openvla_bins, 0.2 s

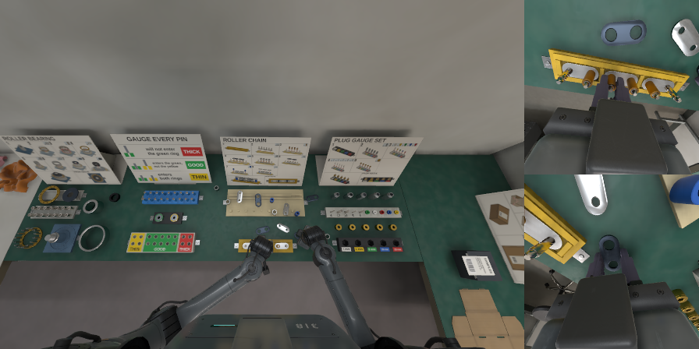R 202 320 882, 0 37 93, 51 -80 32, 32. L -2 342 835, -1 36 93, 100 0 1, 16. Base. Head 0 69. Camera 950, 0 -36 -93

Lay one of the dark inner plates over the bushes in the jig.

128 128 128 128 128 128 67 128 128 128 128 128 128 84 128 128 128 128 128
